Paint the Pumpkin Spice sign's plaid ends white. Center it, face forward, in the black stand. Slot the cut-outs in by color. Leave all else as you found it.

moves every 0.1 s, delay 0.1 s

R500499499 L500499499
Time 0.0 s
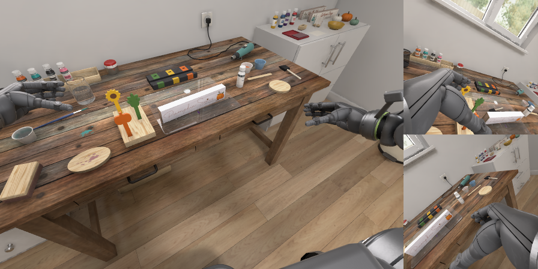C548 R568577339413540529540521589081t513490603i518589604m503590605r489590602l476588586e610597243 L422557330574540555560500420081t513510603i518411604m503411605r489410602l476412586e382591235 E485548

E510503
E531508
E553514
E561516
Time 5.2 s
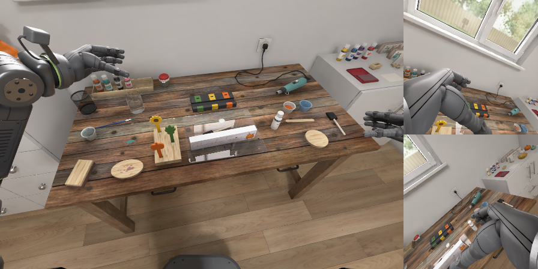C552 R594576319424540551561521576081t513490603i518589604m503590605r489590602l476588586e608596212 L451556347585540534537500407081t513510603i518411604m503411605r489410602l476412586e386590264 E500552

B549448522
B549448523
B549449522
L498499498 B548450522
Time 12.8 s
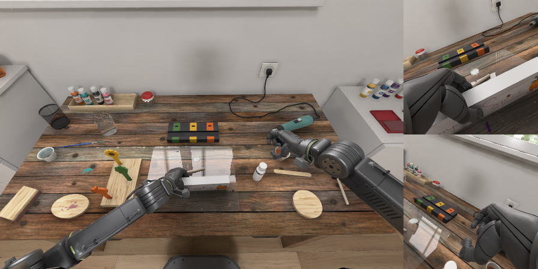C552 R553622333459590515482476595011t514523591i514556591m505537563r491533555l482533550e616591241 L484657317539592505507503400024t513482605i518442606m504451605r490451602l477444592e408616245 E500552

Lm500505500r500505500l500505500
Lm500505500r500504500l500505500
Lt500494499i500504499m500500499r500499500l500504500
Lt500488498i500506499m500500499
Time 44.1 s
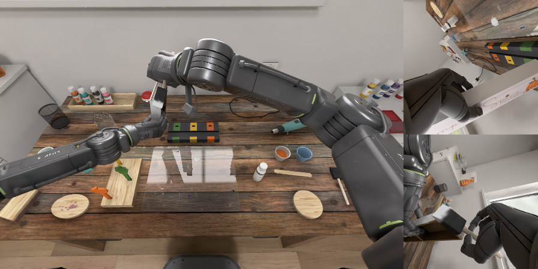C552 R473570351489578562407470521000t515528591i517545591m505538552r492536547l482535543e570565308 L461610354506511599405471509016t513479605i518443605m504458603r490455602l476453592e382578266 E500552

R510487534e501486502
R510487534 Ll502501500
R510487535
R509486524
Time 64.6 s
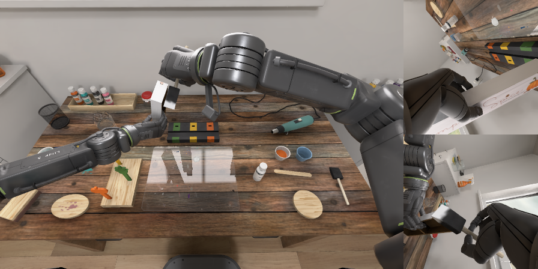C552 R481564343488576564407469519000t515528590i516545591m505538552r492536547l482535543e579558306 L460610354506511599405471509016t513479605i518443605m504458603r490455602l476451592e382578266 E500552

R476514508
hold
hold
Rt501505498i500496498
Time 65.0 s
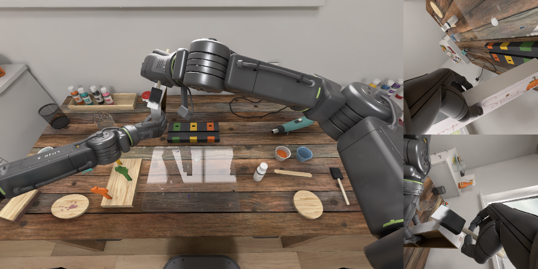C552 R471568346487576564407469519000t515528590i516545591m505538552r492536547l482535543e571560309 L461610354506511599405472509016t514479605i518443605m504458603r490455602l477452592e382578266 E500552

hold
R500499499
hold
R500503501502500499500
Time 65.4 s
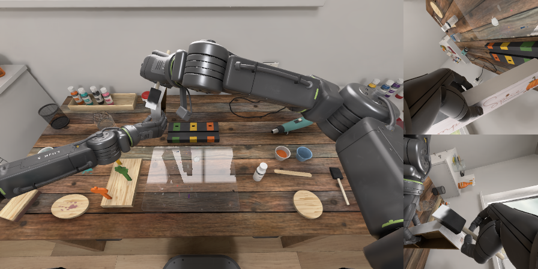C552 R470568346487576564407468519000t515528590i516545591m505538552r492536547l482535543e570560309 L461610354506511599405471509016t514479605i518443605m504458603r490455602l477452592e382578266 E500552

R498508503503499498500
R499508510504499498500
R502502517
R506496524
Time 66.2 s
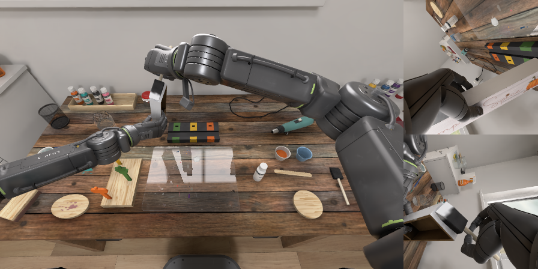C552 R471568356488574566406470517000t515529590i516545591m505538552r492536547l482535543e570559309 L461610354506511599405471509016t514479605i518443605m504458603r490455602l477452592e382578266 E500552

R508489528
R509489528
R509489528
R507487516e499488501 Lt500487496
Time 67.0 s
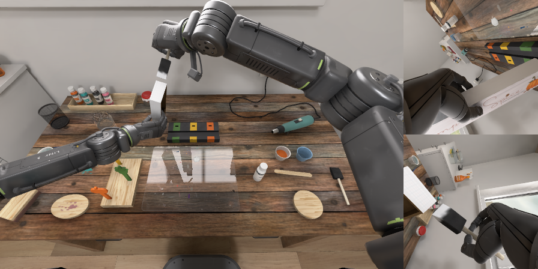C552 R475560368488574566406469517000t515529590i516545591m505538552r492536547l482535543e570552309 L461610354506511599405471509016t514479604i518443605m504458603r490455602l477452592e382578266 E500552

hold
hold
hold
R526499488
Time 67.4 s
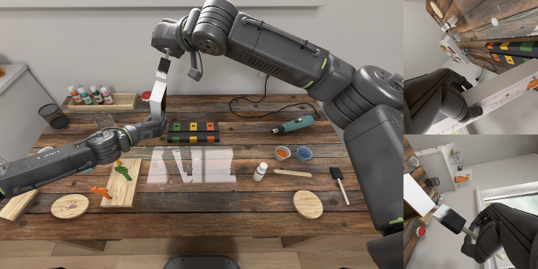C552 R475559366488574566406469517000t515529590i516545591m505538552r492536547l482535543e570552310 L461610354506511599405471509016t514479604i518443605m504458603r490455602l477452592e382578266 E500552

R550499478
R567502470499501501500 L503499500499499498500
R569508468497503501500 L507498502497498495500
R560519469494506502500 L510499506494495489500
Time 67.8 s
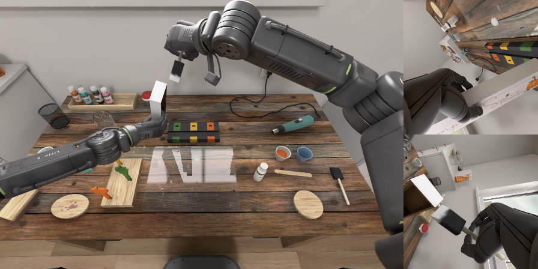C552 R486559362488574567406469517000t515529590i516545591m505538552r492536547l482535543e582553306 L461610354506511599404472509016t514479604i518443605m504458603r490455602l477452592e383578266 E500552

R548533470491510502500 L513499510490493482500
R535549471487516504500 L517500514486490475500
R525562472484520505500e516529482 L521501517482487470500
R516571473481524506500 L523502518480485467500
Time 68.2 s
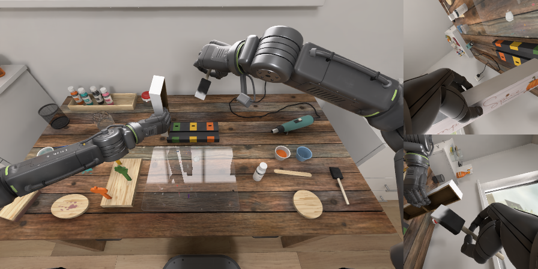C552 R503568353492578562410468528000t515529590i516545591m505538552r492536547l482535543e596559297 L464610358502520598401489505016t514479604i518443605m504458603r490455602l477452592e385582268 E500552

R511575474480525507500 L523503518479484466500
R508578474480526507500 L521504517479484466500
R507578474480526507500 L519506515479483467500e532531506
R507579474480526507500 L517508514478482467500
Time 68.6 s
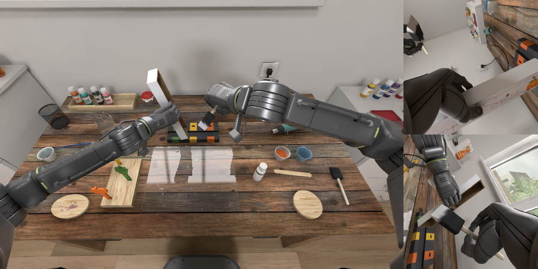C552 R508593344500590544423471558000t515529590i516545591m505538552r492536547l482535543e598572292 L471612364498542591404525486016t514479604i518443605m504458603r490455602l477452592e394593271 E500552

R506579475480526507500 L515510513477482468500
R501578477481525506500e485541486 L514512513476482468500t499487497l499501500
R494576480482524506500e479539489 L514514513475482469500
R484572484483521505500 L513517513474481470500
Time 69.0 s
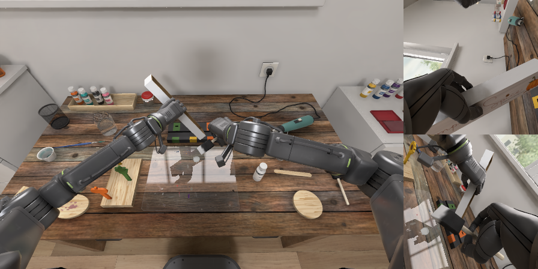C552 R510619336502597523446482582000t515529590i516545591m505538552r492536547l482535543e595586287 L476616368501564577424550459016t514479604i518443605m504458603r490455602l477452592e405602273 E500552

R475568489485519505500 L512519513474481471500
R463562493488516504500 L512521512473481472500
R454558498490513503500 L511524512473482472500
R445555501492511503500 L511526512471482472500
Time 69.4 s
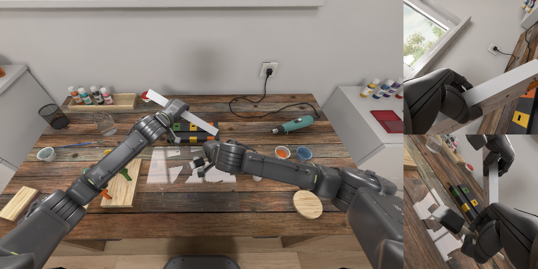C552 R503642331500600505466496594000t515529590i516545591m505538552r492536547l482535543e584598285 L480623372511582556454554430017t513480604i518443605m504458603r490455602l476452592e416609274 E500552

R443553503493509503500e435523502 L510530512470483473500
R454549502496507502500e445517499 L510532512470483474500
R469544501498504502500e460512497 L509534511472485476500t501486497l501501500
R484533501 L507533508479488482500
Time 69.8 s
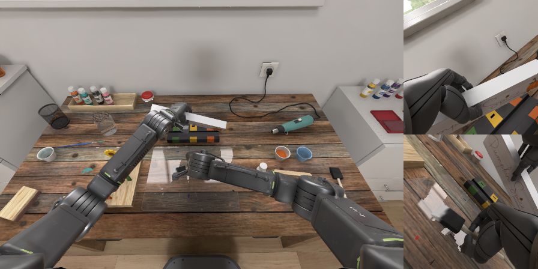C552 R486659332497600495477504597000t515529590i516545591m505538552r492536547l482535543e565607285 L484633376530590531484537408017t512480604i518443605m504458603r490455602l476452592e427611277 E500552

R493522500500501501500 L505529504487493488500
R498511500 L503519501
L501510499
hold
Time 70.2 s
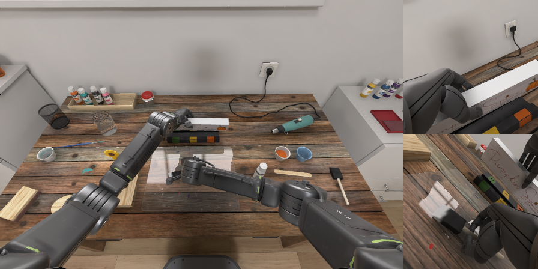C552 R482669332496600495479504598000t515529590i516545591m505538552r492536547l482535543e558609283 L486643378543588518499520402017t512480605i518443605m504458603r490455602l477453592e433611280 E500552

hold
hold
hold
Rt500503499i500498499 L500504499499499500500
Rt500501500i500499500 L500509499498499500500
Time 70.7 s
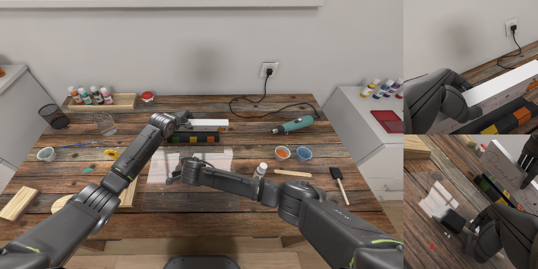C552 R482669332496600495479504598000t515529590i516545591m505538552r492536547l482535543e558609283 L486644378543588518499520402017t513480605i518443605m504458603r490455602l477453592e434611280 E500552

Rt500499500i500501500 L500513499497498500500
Rt500498500i500502500 L500514499
Rt500498500i500503500 L500512499
Rt500497500 L501509499
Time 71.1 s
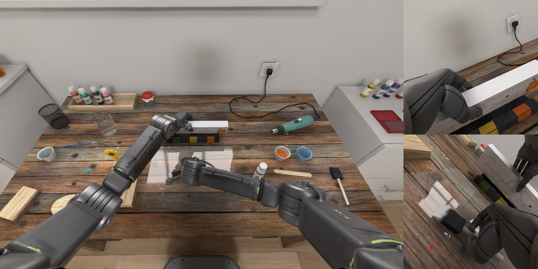C552 R482669332496600495479504598003t515527591i516547592m505538552r492536547l482535543e558609283 L486648378543589516501517402017t512480605i518443605m504458603r490455602l477453592e435611280 E500552

Rt499493500i498511500m500499504r500500502l500498502 L501506499
R500496499t500495500i498512500m500500505r500499503l500499502 L501505498
R502483499t500498500i498511500m500500506r500498506l501499505 L500504497
R506467500500499501500i499504500m500500505l500500503 L500502495t502486497l499501500
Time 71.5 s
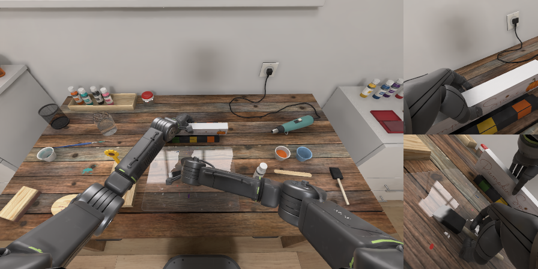C552 R482669332496600495479504598013t514521591i514556591m505537556r492535549l481534544e558609283 L487650378543589516501517401017t512480605i518443605m504458603r490455602l477453592e436611280 E500552

R519458502500498504500i500499500m500499504r500500503 L500500494
R534457504501496507500i501497500m500499503r500500502l500500501 L500499494499500500500
R549459507501495510500m500500502r500500502l501499503e562481498 L501500497496500500500
R558461508501494512500e570475493 L501500501492500500500
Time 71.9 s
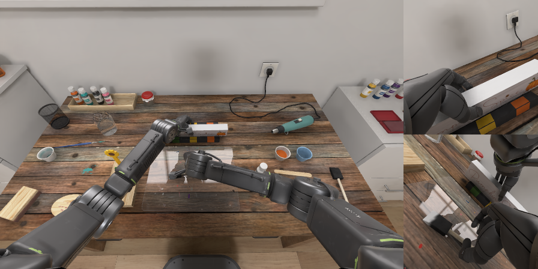C552 R486658333493600495477503597013t515522591i514559592m505536561r492534553l481534547e566607285 L487651377543589516501517401017t513480605i518443605m504458603r490455602l476453592e436612279 E500552

R563462509501494513500i500499500l500500501e573470488 L501501504489500500500
R565463510501493514500e571466483 L500501505488500500500
R564465511501493514500e565463480 L499502505488499500500
R563467513501493514500l500500501e558460480 L499502505488499500500
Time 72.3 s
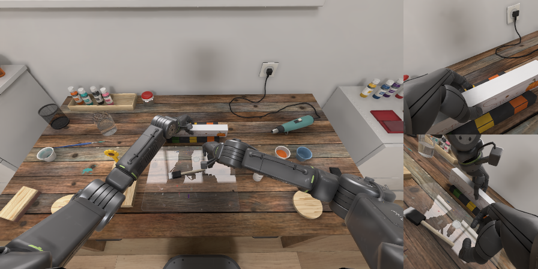C552 R505646336479598495471498596013t515522591i515557591m505537562r492534555l482533549e589598282 L486652377543590507501507400017t513480605i518443605m504458603r490455602l476453592e436609282 E500552

R560470518501494513500 L499502504
R558473524501494513500 L500501502495500500500l501501499
R556477531501495513500 L499501500
R554481537501495512500 L499500500
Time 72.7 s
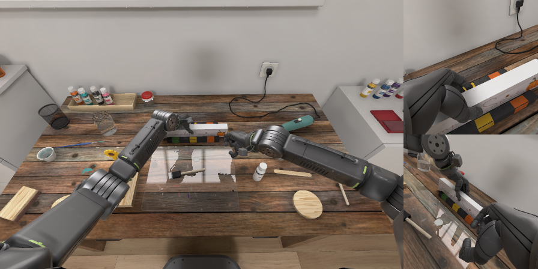C552 R523636341466594494464493593012t515522591i515557591m505537562r492534555l482533550e606586276 L486653379544590497502496400017t513480605i518443605m504458603r490455602l476453592e439605287 E500552

R552485543501496512500
R549487549501496511500
R547490553502495511500
R545491554502495511500
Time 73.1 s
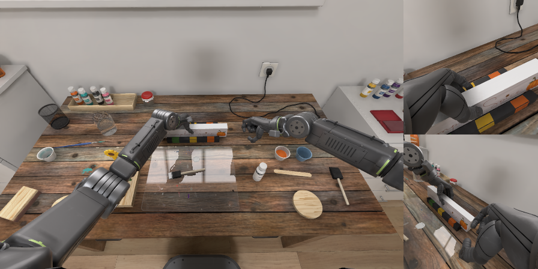C552 R541631355454589492460488591012t515522591i515557591m505537562r492534555l482533550e609579276 L486653379543590497501496400017t513480605i518443605m504458603r490455602l477454591e439605287 E500552

R544493554502495512500
R541494550502495511500
R528496535502496508500
R513498518
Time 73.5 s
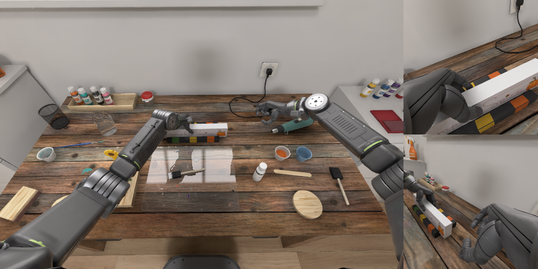C552 R556628373444583490458482589012t515522591i515557591m505537562r492534555l482533550e599583285 L486653379543590497502496400017t513480605i518443605m504458603r490455602l477454591e439605287 E500552

R502499505500499502500
hold
hold
R499499498
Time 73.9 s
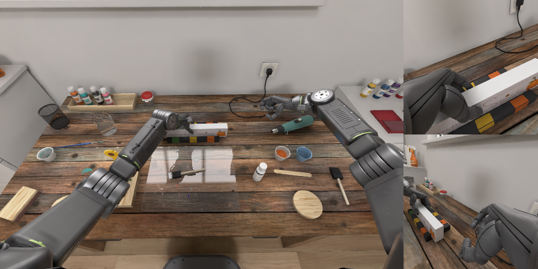C552 R559628378441580490457479588012t515522591i515557591m505537562r492534555l482533550e592583291 L486653379543590497502496400016t513480605i518443605m504458603r490455602l477454591e439605287 E500552

hold
R499499498
hold
R497499498
R497499497
hold
R498499498
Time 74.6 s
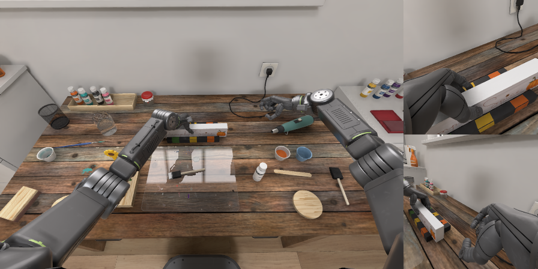C552 R559628378441580490457479588012t515522591i515557591m505537562r492534555l482533550e593583291 L486653379543590497502496400016t513480605i518443605m504458603r490455602l477454591e439605287 E500552

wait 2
Lt501491498i499507498l501500500
Lt500498500i500502500l501500500
Lt500501500i500499500m500499500r500499500l500499500
Lt500501500i500499500m500498500r500498500l499498500
Lt500502500i500498500m500497500r500497500l499497500
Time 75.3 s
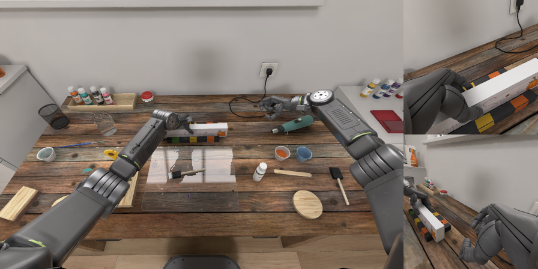C552 R558628378441580490457479588012t515522591i515557591m505537562r492534555l482533550e593583290 L486653379543590497501496400019t513481605i518442606m504458603r490455602l477453591e439605287 E500552

Lt500502500i500498500m500497500r500497500l500497500
Lt500505500i500494500m500490501r500492500l500491500
Lt500509500i500489500m500481502r500481500l499484501
Lt500511500i500487500m500478502r500478500l499483501
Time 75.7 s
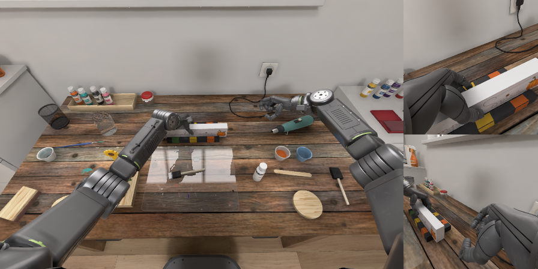C552 R558628378441580490457479588012t515522591i515557591m505537562r492534555l482533550e593583290 L486653379543590497502496400029t513485605i518437606m504450604r490448602l476446591e439605287 E500552

Lt500507500i500492500m500484501l499484500
Li500498500m500490500l501491499
Lt500500499
hold
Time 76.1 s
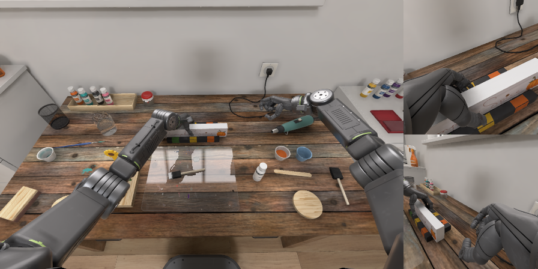C552 R558628378441580490457479588012t515522591i515557591m505537562r492534555l482533550e593583290 L486653379543590497501496400052t513493605i518428606m504430606r490429602l476428592e439605287 E500552

hold
L499495498t499502500i500499500m500498500r500498500l500497500
L499483498
L497470496t500504501i500497500m500496500r500496500l501499500
L492459491t500503500i500497500r500496500l501498499
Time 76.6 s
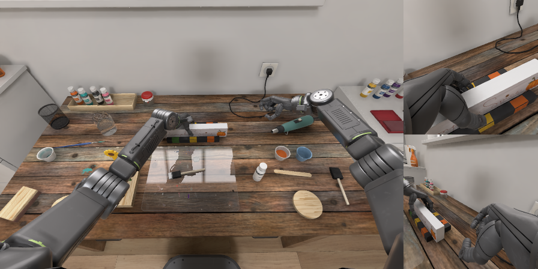C552 R558628378441580490457479588012t515522591i515557591m505537562r492534555l482533550e593583290 L486652379543590497502496400054t513494604i518428606m504427605r490427602l476424591e438605287 E500552

L486455485t500503500i500496500m500496500r500496500l500497499
L480452479t500504500i500496500m500496500r500496500l500496498e469501491
L479456477t500503500e469499491
L484469482
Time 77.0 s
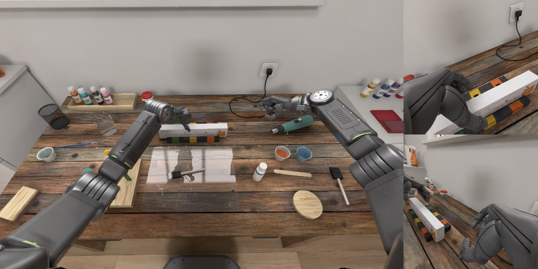C552 R558628378441580490457479588012t515522591i515557591m505537562r492534555l482533550e593583290 L483639375543590497502496400063t512498605i518423606m503423605r490423602l477421590e432606285 E500552

L491483489
Ll499497499
hold
hold
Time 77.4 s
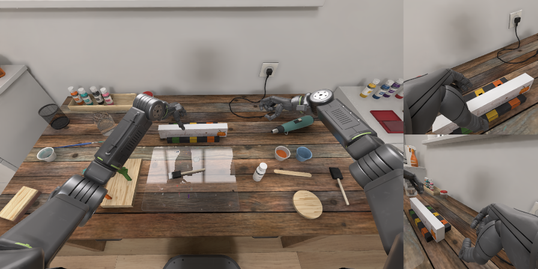C552 R559628378441580490457479588012t515522591i515557591m505537562r492534555l482533550e593583291 L479631371543590497502496400066t513500605i518422606m503421605r490421602l478423591e426606283 E500552

hold
hold
hold
L498499499
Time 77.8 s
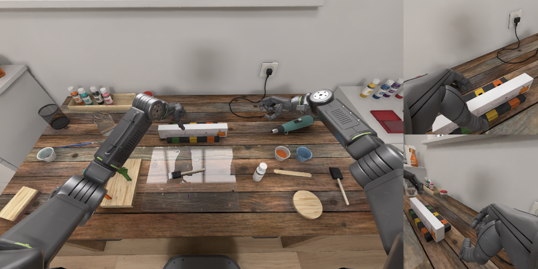C552 R558628378441580490457479588012t515522591i515557591m505537562r492534555l482533550e593583290 L479631371543590497502496400066t513500605i518422606m503421605r490421602l477420590e426606283 E500552

hold
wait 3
Lt500501500i500499500
Lt500504500i500496500m500498500r500509499l500503501
Lt500507499i501492499m501494500r500528491l502521502
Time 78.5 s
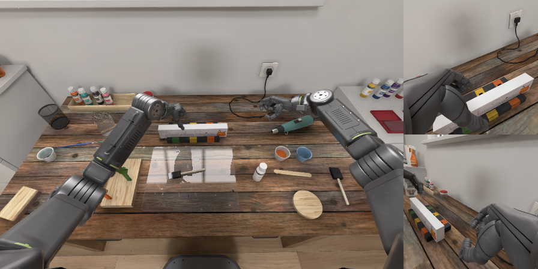C552 R558628378441580490457479588012t515522591i515557591m505537562r492534555l482533550e593583290 L479631371543590497501496400066t512500605i518422606m503421605r490421602l477420590e425606283 E500552

Lt500509499i502491499m502491500r501541471l505542489
Lt500507499m502491500r502534460l506543467
Li501497499r502516465l504524462
Lr501503482l500505472
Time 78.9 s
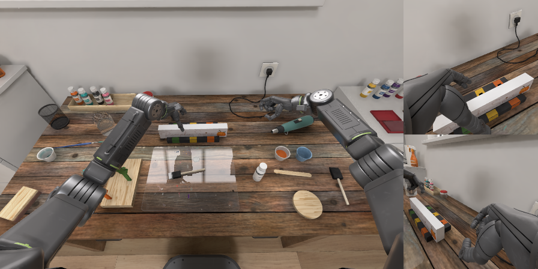C552 R558628378441580490457479588012t515522591i515557591m505537562r492534555l482533550e593583290 L479631371543590497502496400081t512509604i520412605m505413606r491463575l482463579e425606283 E500552

hold
Lt500499500i500502501m500501500r500500497l500499496
L490492489t500494501i500509501m500507500
L476483475t500490501m500512500r500500499
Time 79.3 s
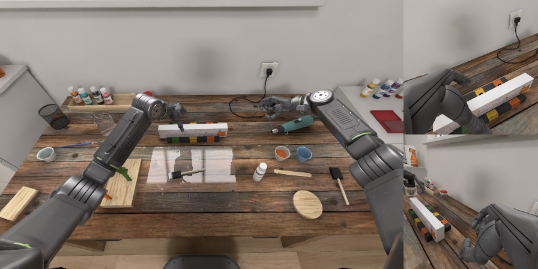C552 R558628378441580490457479588012t515522591i515557591m505537562r492534555l482533550e593583290 L479631371543590497502496400081t512510603i520411604m506410606r492466557l482468551e425606283 E500552

L463477463t500486501i500512500m500511500
L457475458t500487500i500511500m500511500e454500471
L455478455500500499500t500488500i500512500m500512500e450495467
L454483453t500488500i500512500m500512500
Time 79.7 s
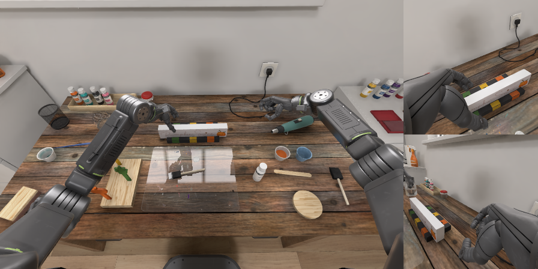C552 R558628378441580490457479588012t515522591i515557591m505537562r492534555l482533550e593583290 L470625362543590497502496400059t513496605i520426605m505424606r492466556l482467551e416607276 E500552

L451489450501501499500t500488500i500512500m500512500
L448495448501501498500t500497500i500501500m500501500l500500499
L447499447501501498500t500502500i500501500m500501500
L448502447501501498500t500498500i500503500m500504500
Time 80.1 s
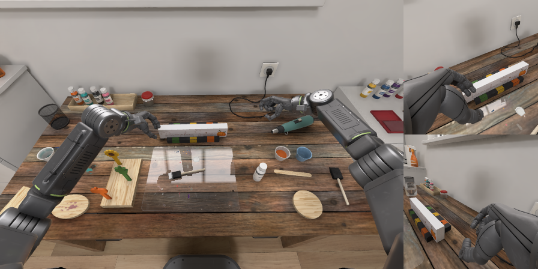C552 R558628378441580490457479588012t515522591i515557591m505537562r492534555l482533550e593583291 L455621347545590499502497400033t513483605i520439605m505437606r492466556l482467550e399605261 E500552

L449504447501500498500t500496500
L450505448501500498500t500495500i500503500
L450505448t500495499i500503499m500503499
L450504448501501499500t500499500i500500499m500501500e477462434
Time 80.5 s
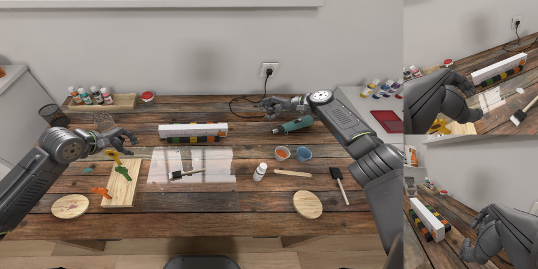C552 R559628378441580490457479588012t515522591i515557591m505537562r492534555l482533550e593583291 L439622330547588500502499400028t513482605i520441605m505440606r492466556l482467550e385596240 E500552

L452504451501501499500i500499500
L455504454501501499500t500501500
L458505458
L461505460
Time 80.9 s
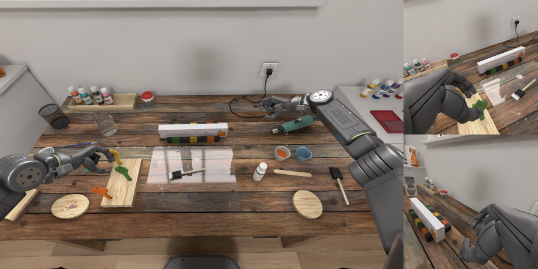C552 R559628378441580490457479588012t515522591i515557591m505537562r492534555l482533550e593583291 L424624315549587501501500400027t513480604i520441605m505441606r492466556l482467550e380586219 E500552

L470504469
L481503481
hold
hold
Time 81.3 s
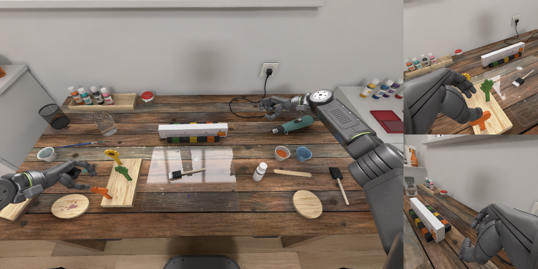C552 R559628378441580490457479588012t515522591i515557591m505537562r492534555l482533550e593583292 L413625304549587501501500400027t513481604i520441605m505441606r492466556l482467550e384585206 E500552

hold
hold
hold
hold
L501499499
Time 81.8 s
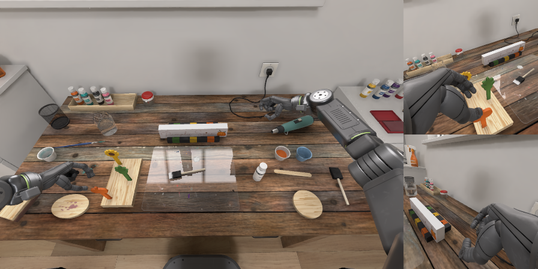C552 R559628378441580490457479588012t515522591i515557591m505537562r492534555l482533550e593583291 L413626304549587501501500400027t513481604i520441605m505441606r492466556l482467550e384585206 E500552

hold
hold
L501500499
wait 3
L502510498
L503521498
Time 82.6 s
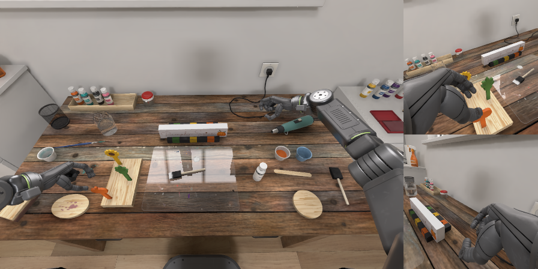C552 R559628378441580490457479588012t515522591i515557591m505537562r492534555l482533550e593583291 L413626304549587501501500400027t513481604i520441605m505441606r492466556l482467550e384585206 E500552

L504532498
L505536498t500498500i500503500m500504499
L505532498t500499500i500501500m500502499
L504525499t500499500r500500499
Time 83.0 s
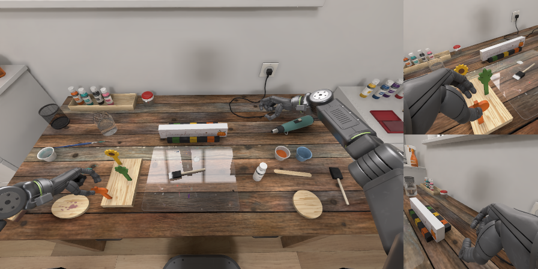C552 R559628378441580490457479588012t515522591i515557591m505537562r492534555l482533550e593583291 L414636304549587501501500400025t513480604i520442605m505443605r492466556l482467550e385588206 E500552

L502515499t500496500i500503500m500502500r500500499
L501507499t500499500i500501500m500500501
Li500501500
Lt500497500i500504500m500504500r500500501
